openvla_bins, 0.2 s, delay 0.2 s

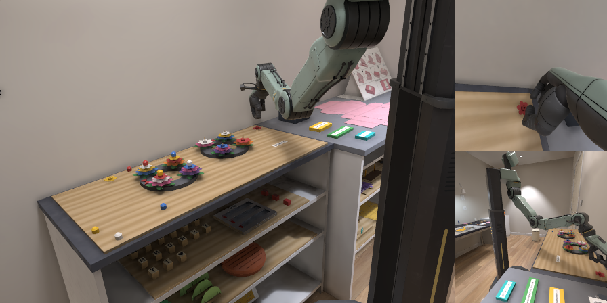R 135 -156 1606, 6 93 35, -13 -34 93, 7, tips 22 38 129, 24 76 131, 8 52 89, -13 48 80. Base. Camera 514, -6 -93 -37

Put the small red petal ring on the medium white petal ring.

128 128 128 128 128 128 17 128 128 128 128 128 128 128 128 128 128 128 128 128 128 128
